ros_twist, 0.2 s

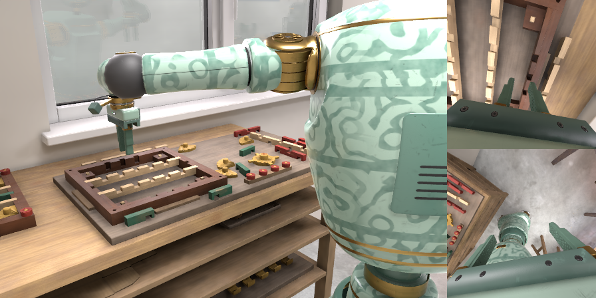R 346 -168 303, 0 -1 -100, 0 -100 1, 110. L 325 650 82, 0 -1 -100, 77 64 -1, 30. Base. Camera -698 349 438, 94 2 -33, 2 -100 -1

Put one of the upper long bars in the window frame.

right_twist: {linear: {x: 0.001, y: 0.000, z: -0.002}, angular: {x: 0.00, y: 0.00, z: 0.00}}
right_gripper: {position: 0.110}
left_twist: {linear: {x: 0.186, y: 0.115, z: -0.015}, angular: {x: 0.00, y: 0.00, z: 0.00}}
left_gripper: {position: 0.030}
cmd_vel: {linear: {x: 0.000, y: 0.000}, angular: {z: 0.00}}
